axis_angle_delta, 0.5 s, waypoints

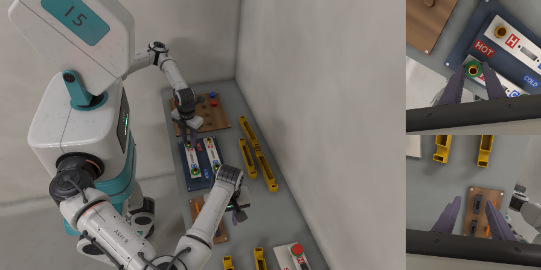R 428 -217 108, 0 0 -100, -99 -12 0, 53. L 336 200 49, 0 0 -100, 75 -66 0, 37. Base. Camera 325 -643 991, 6 68 -73, 99 -10 -2

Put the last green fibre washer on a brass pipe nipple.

left rotation: -0.15 -0.95 0.29 0.1; gripper: 4.9
